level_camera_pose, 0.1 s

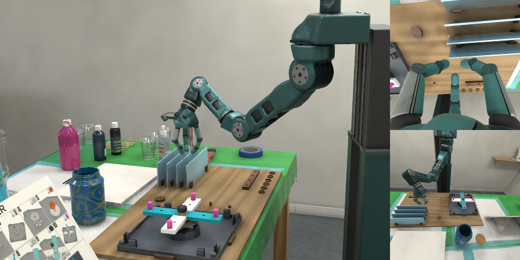R -45 578 1920, 0 100 0, 79 0 61, 28, tips 0 -22 152, 19 11 152, -19 11 152. Base. Camera 753, -1 25 97, 100 3 0
R489645730500600500579500561028t500500500i500500500m500500500 B500500500

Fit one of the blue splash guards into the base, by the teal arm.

R493647743500600500577500564028
